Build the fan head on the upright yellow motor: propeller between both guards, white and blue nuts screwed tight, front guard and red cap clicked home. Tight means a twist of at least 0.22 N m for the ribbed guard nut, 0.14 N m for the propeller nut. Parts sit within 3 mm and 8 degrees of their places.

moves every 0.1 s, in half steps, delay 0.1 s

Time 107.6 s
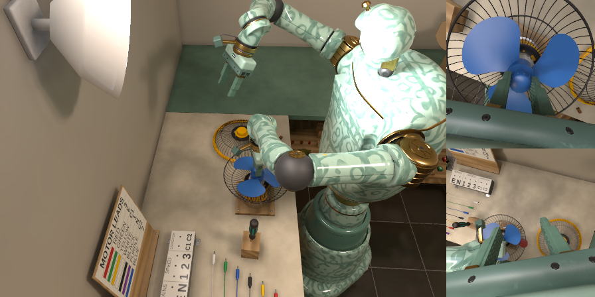C548 R501670468462591482458500591060e540644544 L529743443500600502504498600030e542658378

L504500499498608501500
L503500497498608501500
L503500497498584501500
L501500497498540501500
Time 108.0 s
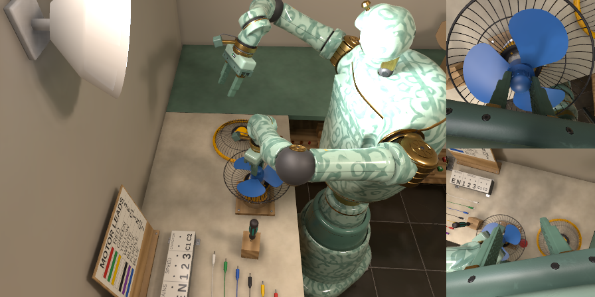C548 R501670468462591482458500591060e540644544 L529743443500600503569498572030e543655379

hold
hold
hold
L501500496498500501512
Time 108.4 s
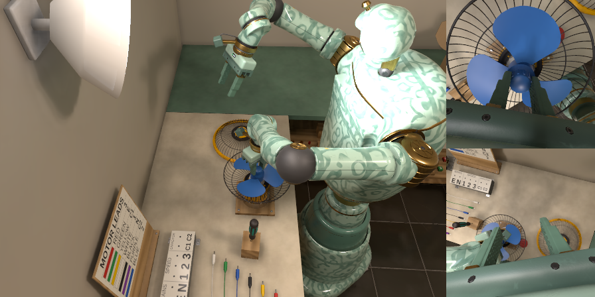C548 R501670468462591482458500591060e540644544 L529743443500600503581498559030e543655379

hold
L501500497
hold
L501498502498474501500e499510496
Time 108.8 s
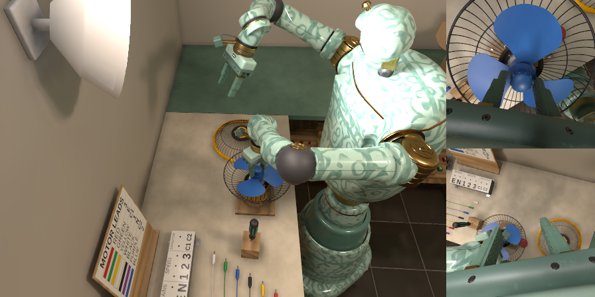C548 R501670468462591482458500591060e540644544 L529743443500600502581499559042e543655379

L500498500500432500500
L500500500500402500500
L502500499500392500500
L503498501501392502500
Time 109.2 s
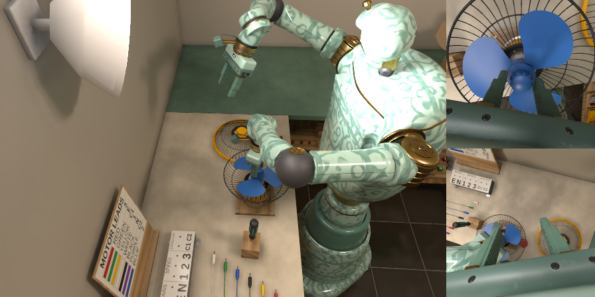C548 R501670468462591482458500591060e540644544 L529743443501600501540499592042e542657378

L500500500501392502500
L500500500503394501500
L500500500502392499500
L503500501500392500500
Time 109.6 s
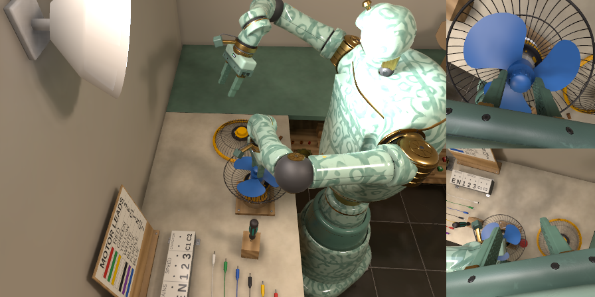C548 R501670468462591482458500591060e540644544 L529743443500600501461499592042e542661377

L503500501500392500500
L503498501501392502500
L500498500501392502500
L500500500500394500500
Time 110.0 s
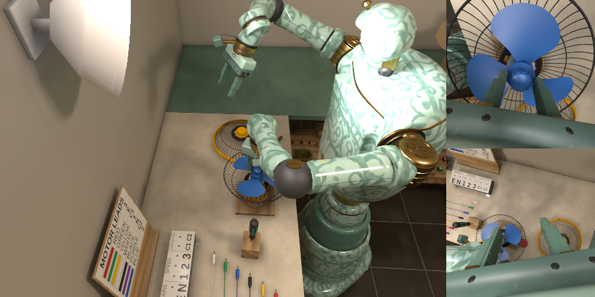C548 R501670468462591482458500591060e540644544 L529743443501600501406500534042e542665375

L501500502500392500500
L501500502501392502500
L503500501501392502500
L502498499501392502500
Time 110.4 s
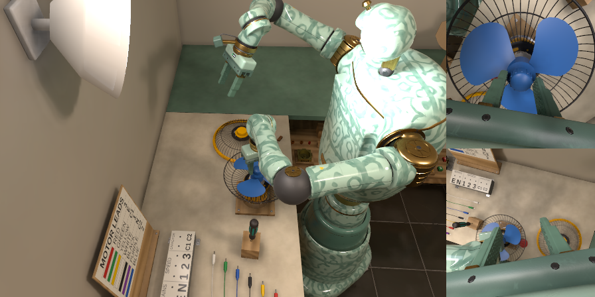C548 R501670468462591482458500591060e540644544 L529743443501600501416501446042e542671374

L502500499500394500500
L501500502502394499500
L501498502501392502500
L503500501500392500500
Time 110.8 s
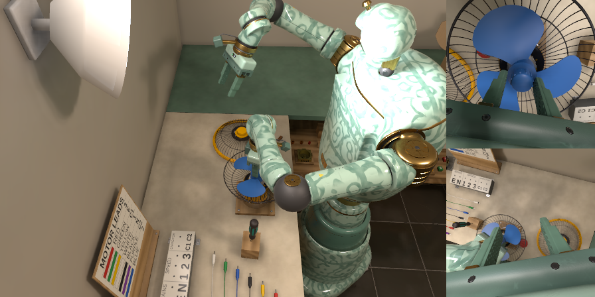C548 R501670468462591482458500591060e540644544 L529743443501600502481502402042e543677373

L503500501500392500500
L500500500500392500500
L500500500500392500500
L501500502500394500500
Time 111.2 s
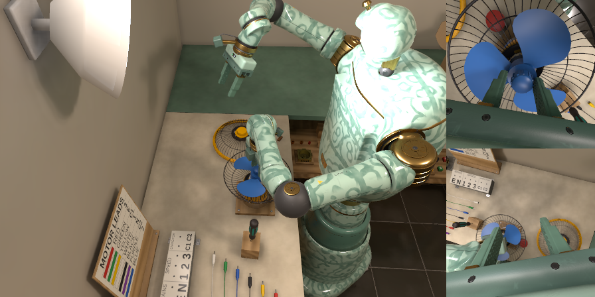C548 R501670468462591482458500591060e540644544 L529743443501600502559501419042e544683372

L503498501500394500500
L503498501501392502500e507538502
L500500500501392502500
L500500500500394500500
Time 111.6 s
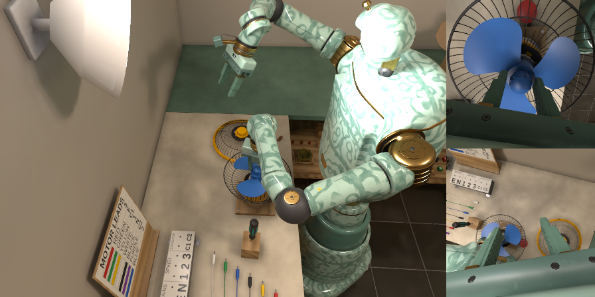C548 R501671468462591482458500591060e540644544 L529743443500600502599500487042e545691372

L501500502500394500500
L503500501500392500500
L503498501500392500500
L503498501500416500500
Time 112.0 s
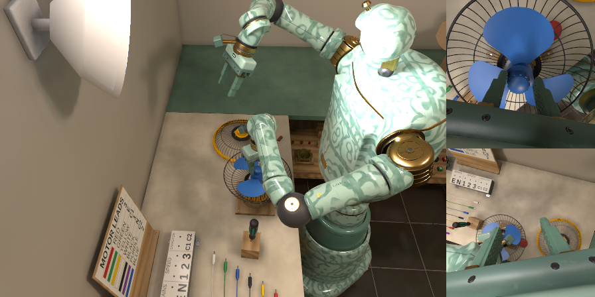C548 R501670468462591482458500591060e540644544 L529743443500600501577499563042e547698374

L503500501500462500500
L500500500500492500500
L500500500500500500500
L500500500500500500460
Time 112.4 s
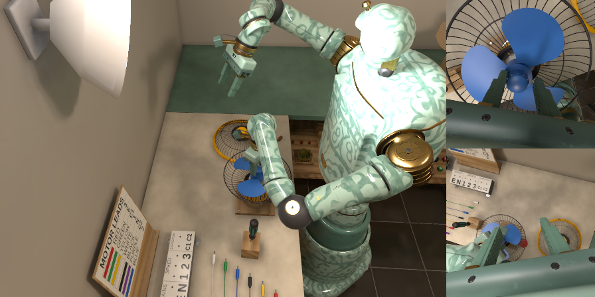C548 R501670468462591482458500591060e540644544 L529743443500600501565499576042e548701375

L502500499500500500460
L505498503502502499464
hold
L508498504500526500500
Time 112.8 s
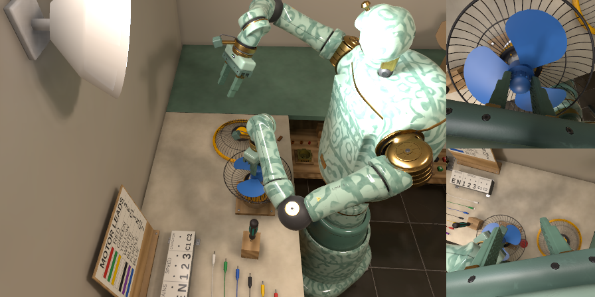C548 R501671468462591482458500591060e540644544 L528743443499600501565500576031e548701374

L508498504499570498500
L506498505499598498500
L505500503499608498500
L505500503499610498500
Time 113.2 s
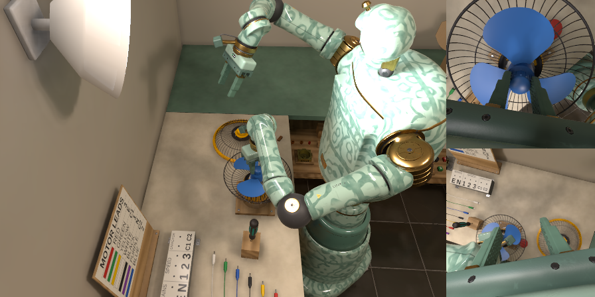C548 R501670468462591482458500591060e540644544 L529743443500600502597500523031e547695373

L503500501500610500500e488454495
L503500501500608500500
L500500500498608501500
L498500501498608501500
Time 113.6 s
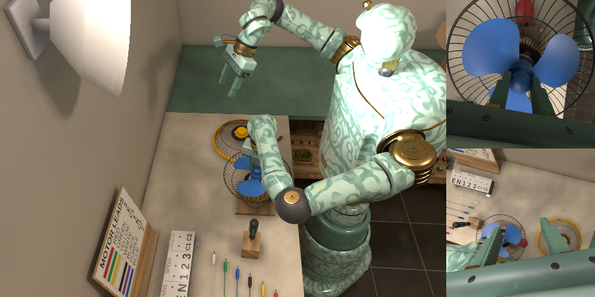C548 R501670468462591482458500591060e540644544 L529743443500600502588501453031e545688372

L496500501498608501500
L496500501500608500500
L494500502500608500500
L494500502498608501500
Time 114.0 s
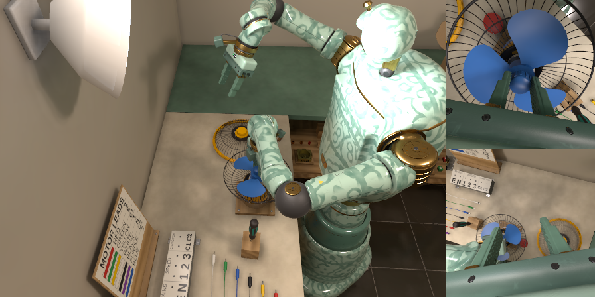C548 R501670468462591482458500591060e540644544 L530743443502600502517502401031e543679372

L493500504499608503500
L493500504499608503500
L494500506501610502500
L494500506501608502500
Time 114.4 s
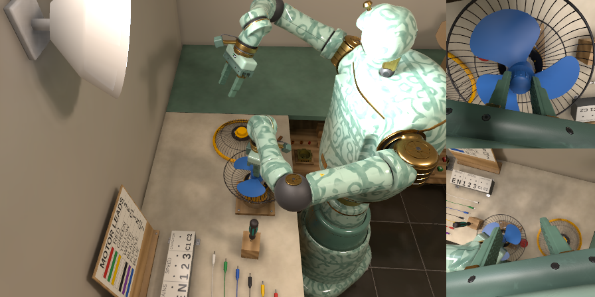C548 R501670468462591482458500591060e540644544 L530743442502600502440502420031e542672373

L494500508501608502500
L494500508501608502500
L495500510501610502500
L497500509501610502500e499484509
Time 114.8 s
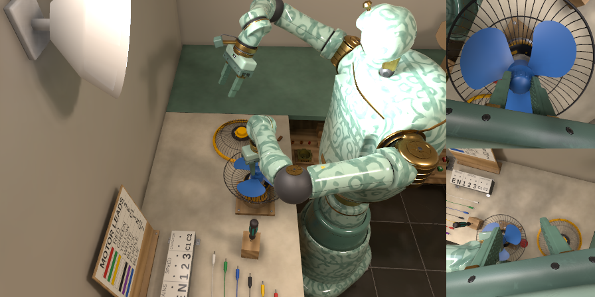C548 R501670468462591482458500591060e540644544 L530743442502600501402502478031e542668374

L497500509503608501500
L499500509502608499500
L499500509500608500500
L501500508500608500500
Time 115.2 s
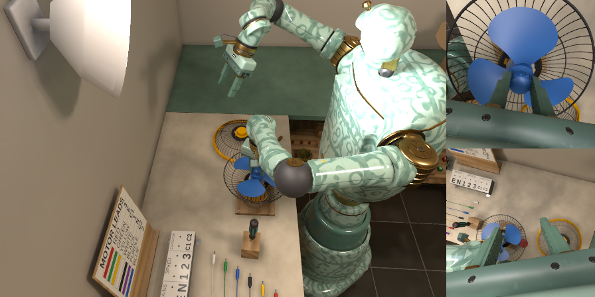C548 R501670468462591482458500591060e540644544 L529743442501600500417500556031e542663376

L502500508502608499500
L502500508499610498500
L504500505499610498500
L504500505499608498500
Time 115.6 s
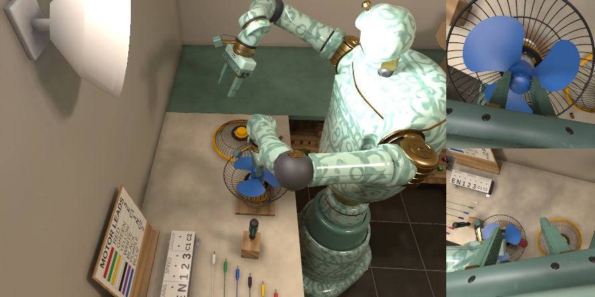C548 R501670468462591482458500591060e540644544 L529743443500600501484499599031e542659378

L503500503499608498500
L503500501499608498500
L503500501497608499500
L502500499497584499500
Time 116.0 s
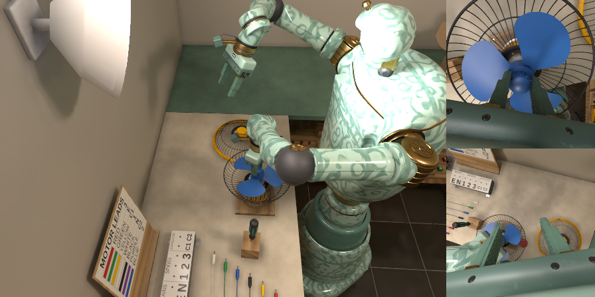C548 R501670468462591482458500591060e540644544 L529743444500600502569499573030e542655380

L501500497498542501500
hold
hold
L501500497498498501512
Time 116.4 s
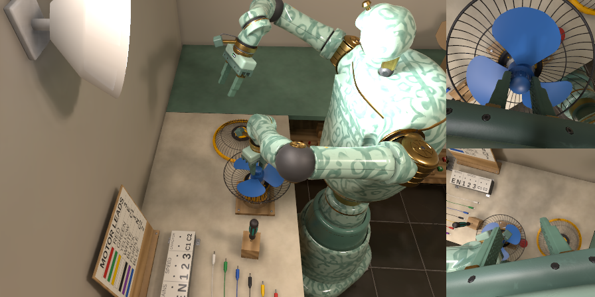C548 R501670468462591482458500591060e540644544 L529743444500600502581499558030e542655380

hold
hold
hold
L500498500500492500500
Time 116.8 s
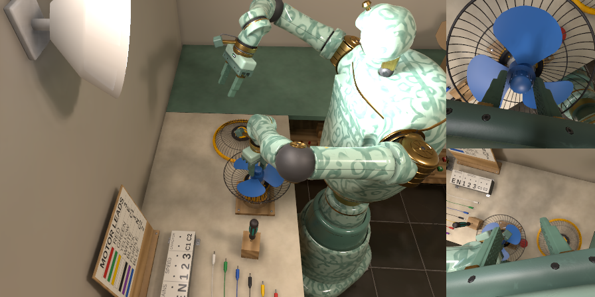C548 R501670468462591482458500591060e540644544 L529743443500600501581499559042e542655380

L500498500500456500500
L500500500500414500500
L500500500501396502500
L502498499501392502500
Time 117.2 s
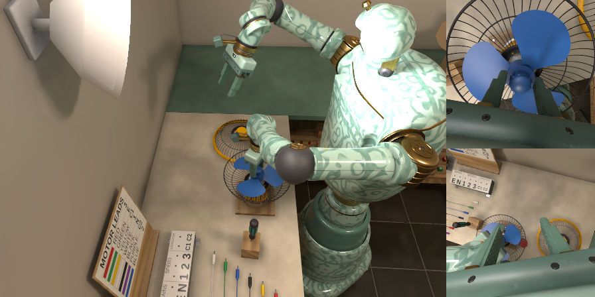C548 R501670468462591482458500591060e540644544 L529743443500600501540499592042e542656380

L503498501503392501500e498524488
L501500502502392499500
L500500500500392500500
L502500499500394500500
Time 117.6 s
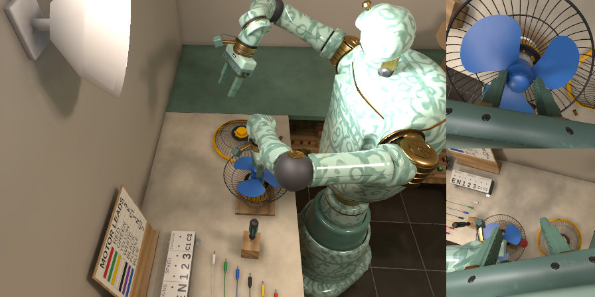C548 R501670468462591482458500591060e540644544 L529743443501600501460500592042e542661378

L503500501501394502500
L503500501501392502500
L500498500501392502500
L500498500501392502500
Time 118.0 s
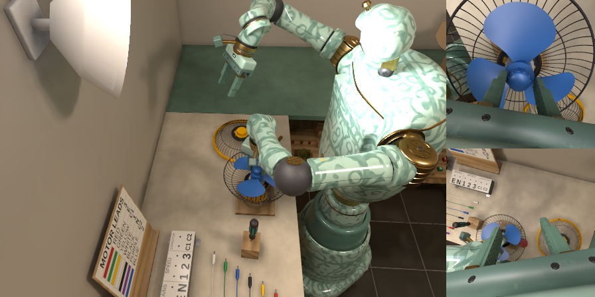C548 R501670468462591482458500591060e540644544 L529743443501600501410500544042e542664377

L502500499502392499500
L501500502502392499500
L501500502500392500500
L503500501501392502500
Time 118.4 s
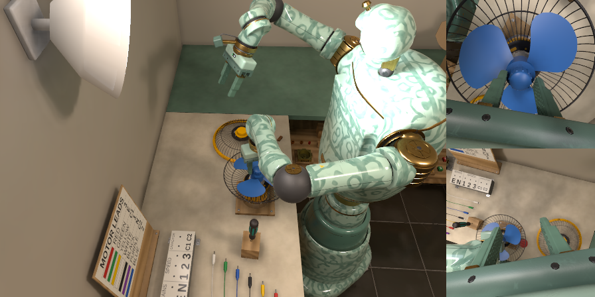C548 R501670468462591482458500591060e540644544 L529743444502600501411502455042e542669375

L503500501501394502500
L502500499500394500500
L500498500500392500500
L501500502500392500500
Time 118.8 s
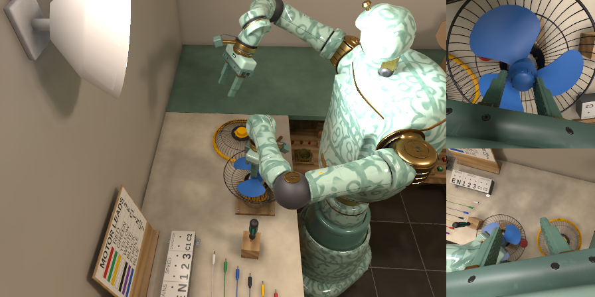C548 R501670468462591482458500591060e540644544 L529743443501600502462502408042e542673373

L501500502500392500500
L501498502500394500500
L503498501500394500500
L502500499500392500500
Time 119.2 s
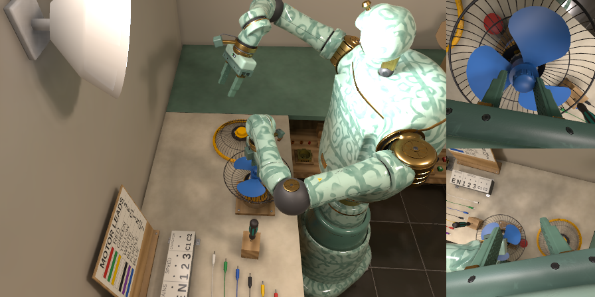C548 R501670468462591482458500591060e540644544 L529743444501600502540501408042e543679373

L500500500501392502500
L501500502500392500500
L503500501500392500500
L503500501500394500500e508538504
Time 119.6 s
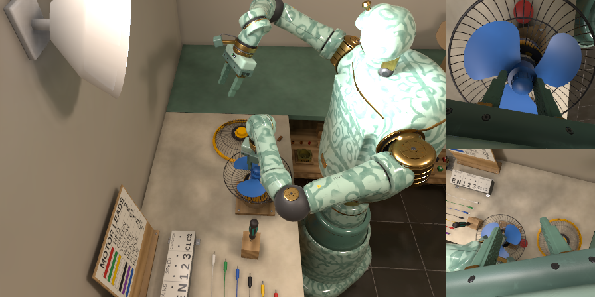C548 R501670468462591482458500591060e540644544 L529743444500600502597500477042e545688373

L503500501500392500500
L500500500500392500500
L500498500500392500500
L501498502500400500500e515548514
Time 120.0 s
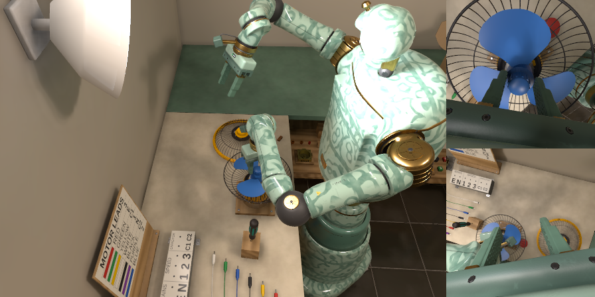C548 R501670468462591482458500591060e540644544 L529743444500600502589499546042e546694373

L503498501500438500500
hold
L500500500
L500500500500500500460
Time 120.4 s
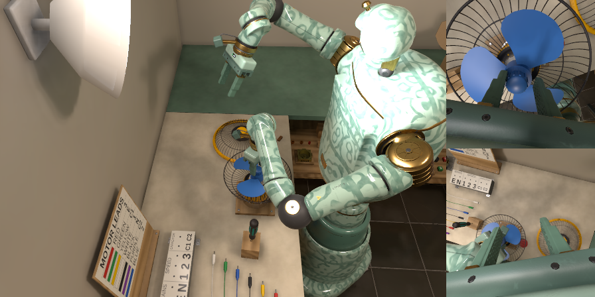C548 R501670468462591482458500591060e540644544 L529743444500600502566499575042e548701375

L500500500500500500460
L503500501500500500460
L508500506500502500490
L508500506500510500490
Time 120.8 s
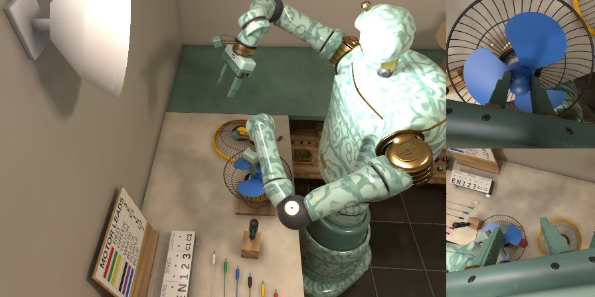C548 R501671468462591482458500591060e540644544 L528743443500600501565499576031e548701375

L508500504499546498490
L508500504499586498500
L508500504500606500500
L505500503500610500500
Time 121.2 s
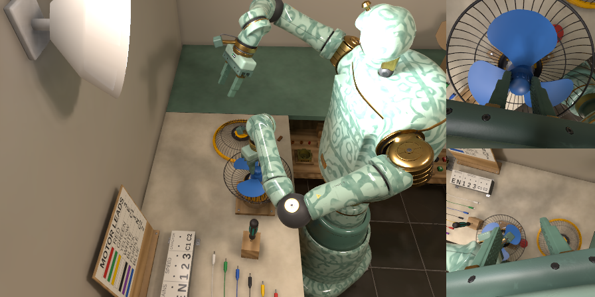C548 R501670468462591482458500591060e540644544 L528743444500600502595500533031e547696374

L502500499499610498500e487452494
L500500500498608501500
L497500499498608501500
L496500499498608501500
